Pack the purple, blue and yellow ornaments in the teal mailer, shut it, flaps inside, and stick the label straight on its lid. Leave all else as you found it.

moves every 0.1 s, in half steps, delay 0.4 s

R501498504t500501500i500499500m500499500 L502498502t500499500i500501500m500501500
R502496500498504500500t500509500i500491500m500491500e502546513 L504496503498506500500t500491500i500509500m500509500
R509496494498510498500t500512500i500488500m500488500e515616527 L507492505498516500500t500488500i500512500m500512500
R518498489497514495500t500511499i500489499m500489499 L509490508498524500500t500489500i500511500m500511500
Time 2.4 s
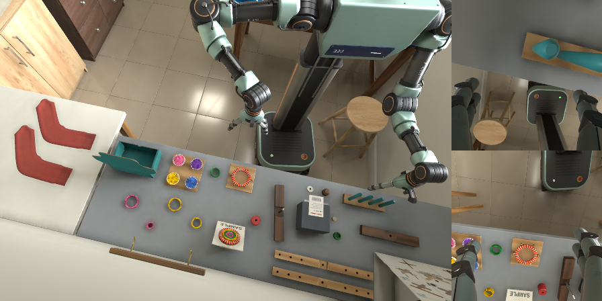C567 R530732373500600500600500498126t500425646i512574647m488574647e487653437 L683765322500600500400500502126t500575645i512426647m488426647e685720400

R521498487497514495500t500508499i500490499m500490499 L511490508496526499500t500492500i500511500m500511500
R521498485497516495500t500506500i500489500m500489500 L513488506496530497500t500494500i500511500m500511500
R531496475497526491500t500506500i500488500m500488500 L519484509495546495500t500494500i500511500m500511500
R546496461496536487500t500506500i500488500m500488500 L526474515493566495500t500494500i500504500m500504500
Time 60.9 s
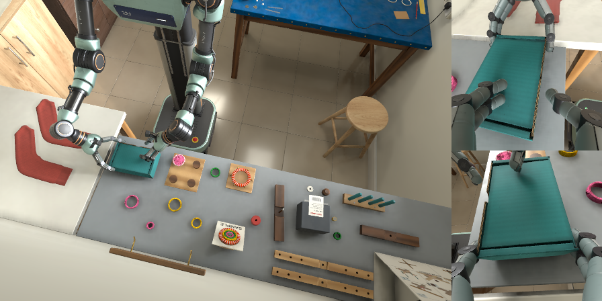C567 R385772355565574486479500402118t500430646i512565647m488566647e363717441 L420765361427567491502514599055t500536646i512465647m488462646e479728444

Rt500501500i500499500m500498500 L526490503t500507500i500494500m500497502
Rt500499500i500501500m500501500 L550466495504500499500m500497501
Rt500498500i500502500m500502500 L576436485496500501500m500497500
Rt500497500i500503500m500503500 L597422483487500502500m500498499
Rt500496500i500504500m500504500 L613436482479502502500m500499499
R499496504i500506500m500506500 L624452478473502501500
R493484505m500504500 L626466476473502501500
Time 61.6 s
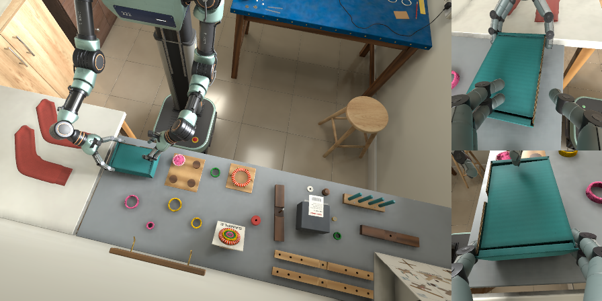C567 R385772355566574486479500402119t500430645i512566647m488567646e363717441 L423764361427568492502513599062t500540646i512461647m488461648e483728443

R483468505t500500501 L626472476473502501500
R466444510 L629478474472502499500
R454426518 L626484476472502499500
R448426539 L630490477472500499500
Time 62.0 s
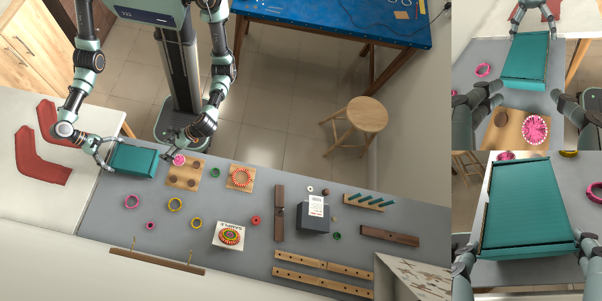C567 R385772355566574486479500402126t500425645i512571647m488573646e363717441 L447749356427566483502527596066t500542646i512459647m488459647e507726442

R451438560 L631496475472500499500
R454452577 L631498475472500497500
R457462584 L628498476472500495500
R458468588 L626500476472500495500
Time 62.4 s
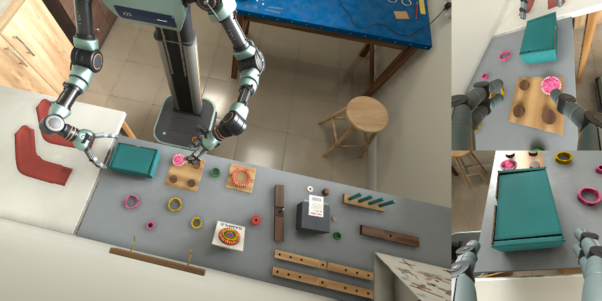C567 R379761357565574486479500402126t500425645i512574647m488574646e359718443 L474745350427562472504545589066t500542646i512459647m488459647e535714444

R455466590 L629500474472498495500
R455466590 L629498474472498495500
R454466587 L624498476473498493500
R456466588 L603500480477498494500
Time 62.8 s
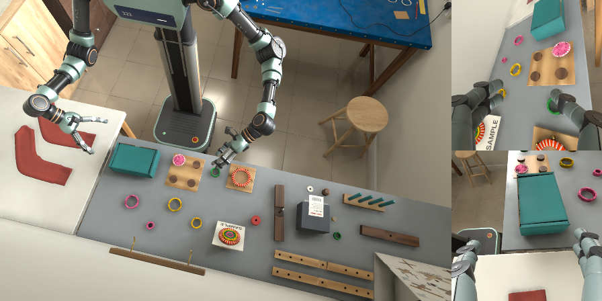C567 R370750371565575486479499402126t500425646i512574647m488574646e349722456 L502744344428557460505562578066t500542646i512459647m488459647e551699446

R459468584 L578500486483500495500
R463472573 L555498490487500496500
R472478554 L534498494492498497500
R481484539 L519500497
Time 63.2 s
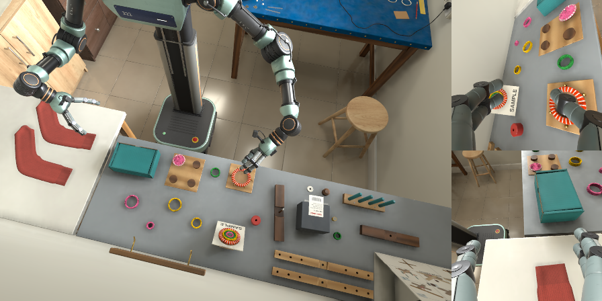C567 R360743390565575486479499402126t500425646i512574647m488574646e333720475 L530744338431550449507576565066t500542646i512459647m488459647e554694443

R487490528 L506500501498500500500
R493494515
hold
hold
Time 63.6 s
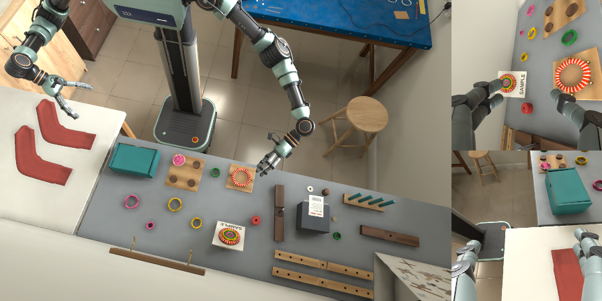C567 R353737404565575486479500402126t500425646i512574647m488574646e314706491 L544744335432547443509582557066t500542646i512459647m488459647e552694438

hold
hold
B500502500
B501510500
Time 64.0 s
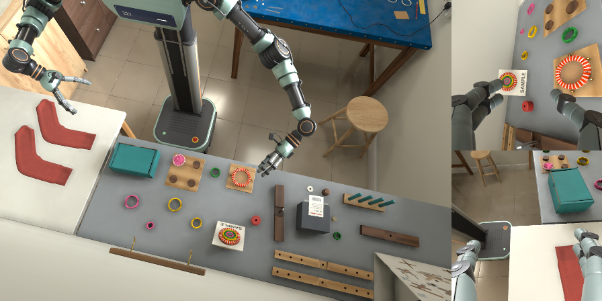C567 R351736408566574486479500402126t500425646i512574647m488574646e309699495 L544745335432546443509582556066t500542646i512459647m488459647e552694437

B503521500
B505532500
B506542500
B507551500
B509558500
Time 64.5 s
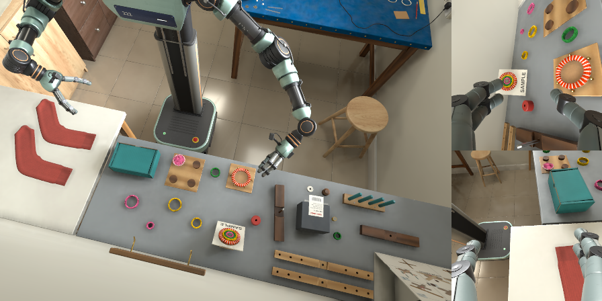C567 R352736408566574486479500402126t500425646i512574647m488574646e311700495 L545744335432547443509582556066t500542646i512459647m488459647e553694437

B509562501
B510567501
R502498502 B510568500
B510568500
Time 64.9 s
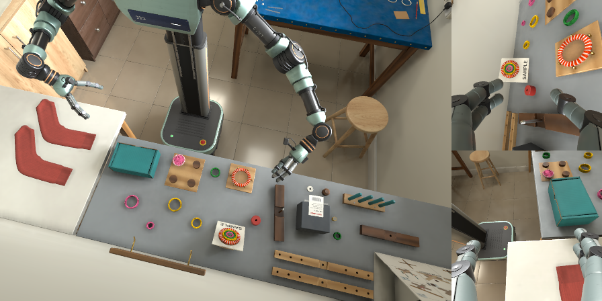C567 R368736402566574486479500402126t500425646i512574647m488574646e327700489 L561744329432547443509582556066t500542646i512459647m488459647e569694431

B509564500
B509562500
B508555500
B507546501
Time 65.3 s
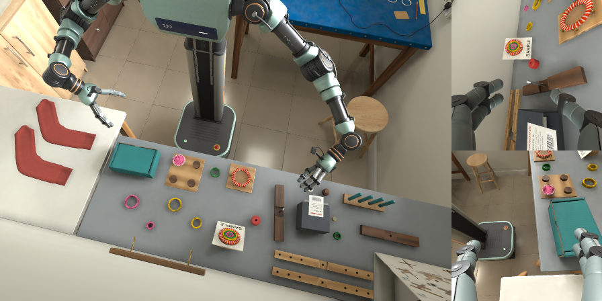C567 R394736392566574486479500402126t500425646i512574647m488574646e353700480 L588744320432547443509582556066t500542646i512459647m488459647e596694422

B505537501
B504529500
B502517500
hold
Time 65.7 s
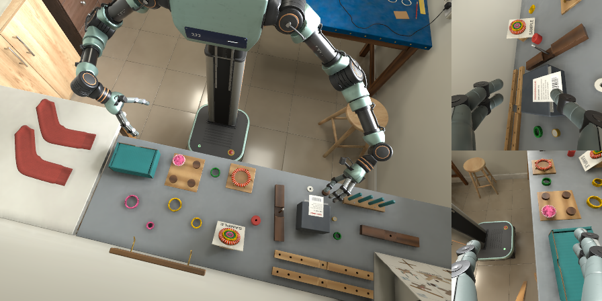C567 R421736383565574486480500402126t500425646i512574647m488574646e378700471 L614745311432546443509582556066t500542646i512459647m488459647e621694413

hold
hold
hold
hold
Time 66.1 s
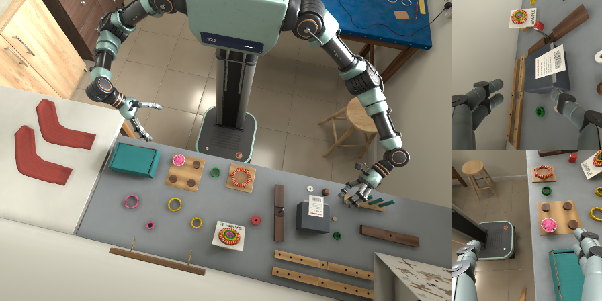C567 R433736379565574486480500402126t500425646i512574647m488574646e390699467 L626745306432546443509582556066t500542646i512459647m488459647e633694410

hold
hold
hold
hold
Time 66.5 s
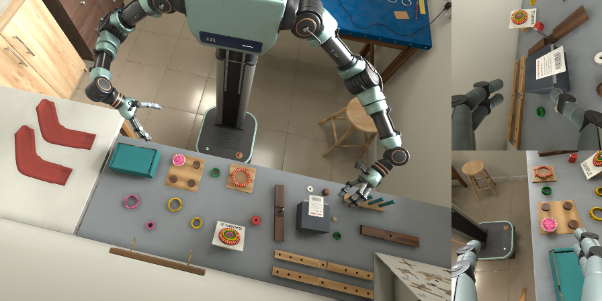C567 R431736380566574486480500402126t500425646i512574647m488574646e390699467 L625744307433547443509582556066t500542646i512459647m488459647e633694409

L484508511t500495500i500505500m500505500
L472522521
L460536529t500495500i500505500m500505500
L453542534t500495500i500505500m500505500
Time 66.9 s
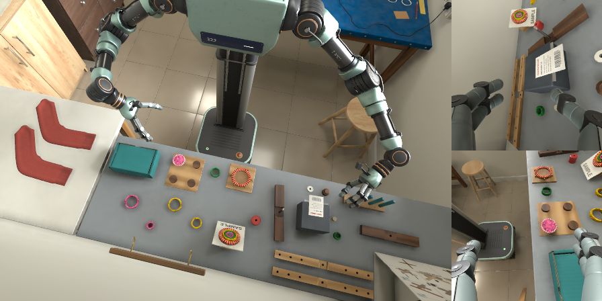C567 R432736379566574486480500402126t500425646i512574647m488574646e390700466 L626745307432547443509582556066t500542646i512459647m488459647e633694409

L447544535t500495500i500505500m500505500
L445544535t500495500i500505500m500505500
L449540523t500494500i500505500m500505500
L458534509t500494500i500505500m500505500
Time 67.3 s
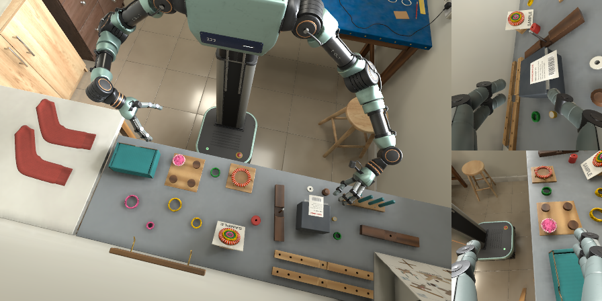C567 R432736379566574486480500402126t500425646i512574647m488574646e390700467 L620749310432547443509582556057t500538646i512464647m488463647e634696414

L470524488500500498500t500494500i500505500m500505500
L480514476t500494500i500505500m500506500
L488506474t500494500i500505500m500506500
L494502477t500494500i500505500m500506500
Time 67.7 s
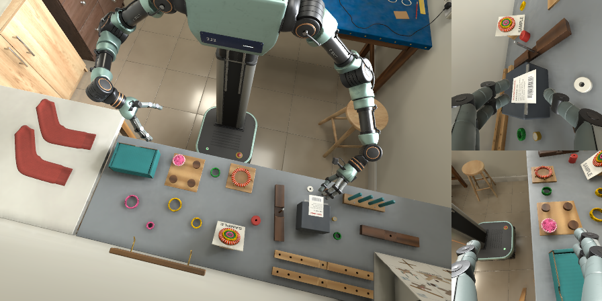C567 R432736379566574486480500402126t500425646i512574647m488574646e390700467 L609759316433547443509582556046t500532646i512469647m488469647e632700421

L499500484t500494500i500505500m500506500
L498498489t500494500i500505500m500506500
Lt500494500i500505500m500506500
Lt500494500i500505500m500506500
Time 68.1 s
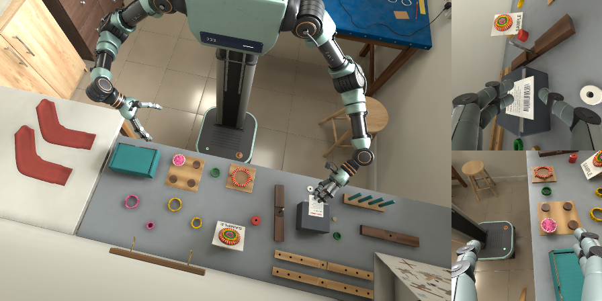C567 R432736379566574486480500402126t500425646i512574647m488574646e390700466 L604763312433547443509582556032t500524646i512475647m488475647e627705417

L501498504t500494500i500505500m500506500
L501496506t500494500i500505500m500506500
L501494506t500494500i500505500m500506500
L501494506t500494500i500505500m500506500
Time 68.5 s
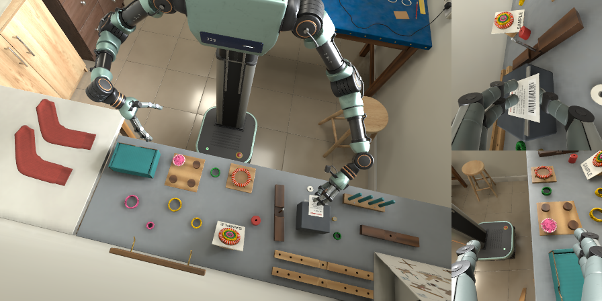C567 R432736379566574486480500402126t500425646i512574647m488574646e390700467 L604763309433547443509582556019t500517646i512481647m488482647e625706414

L501494506i500506500m500506500
L501494506i500506500m500505500
Lt500498499i500506499m500501499
Lt500496498i500502499m500504498
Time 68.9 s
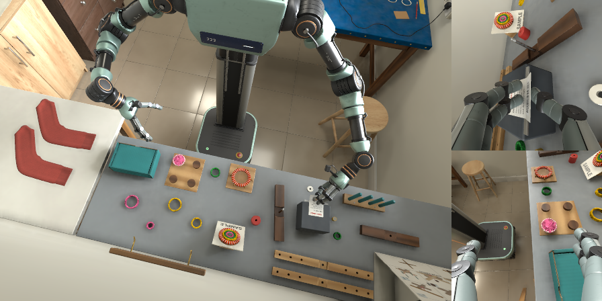C567 R432736379566574486480500402126t500425646i512574647m488574646e390700467 L604763310433547443510582557007t500511646i512486647m488488647e625706415

L499498504t500492497i500503498m500506497
Lt500490495i500505497m500509496
Lt500490495i500506497m500510496
hold
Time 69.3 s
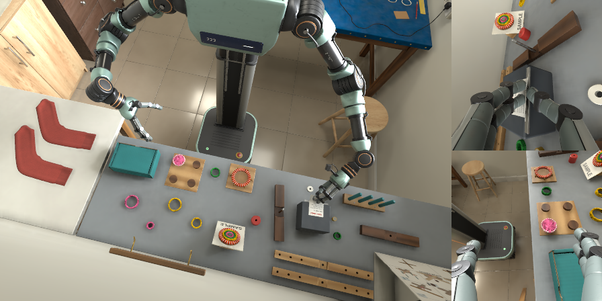C567 R432736379566574486480500402126t500425646i512574647m488574646e390700467 L604762310433547443510582557000t500508647i512492647m488492648e626705416

Lt500491496
hold
hold
L501490506i500507497
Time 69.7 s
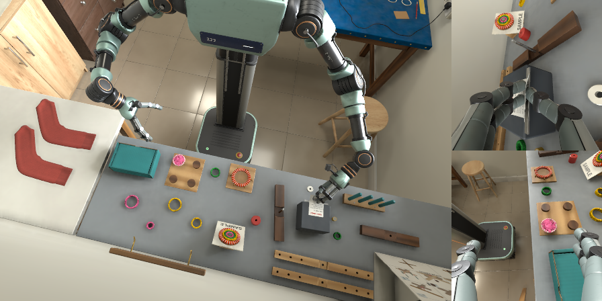C567 R432736379566574486480500402126t500425646i512574647m488574646e390700467 L604762310433547443510582556000t500506646i512492646m488492647e626705416

L503484509m500508497
L504474513t500493497i500506498m500507498
L496462513500498500500t500495498i500505498m500505498
L458440507502496500500
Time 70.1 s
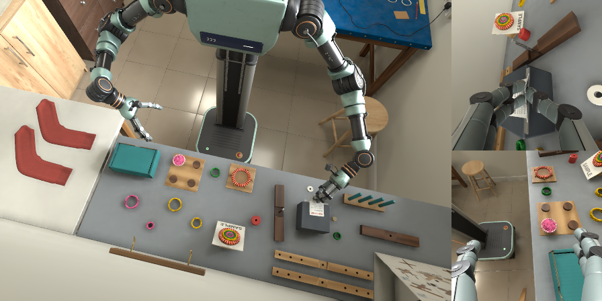C567 R432736379566574486480500402126t500425646i512574647m488574646e390699467 L604762311433547443510582557000t500505645i512492646m488493647e626705416

L417424499504496501500
L387430496504496501500
L373446493504494501500
L374470492504494501500
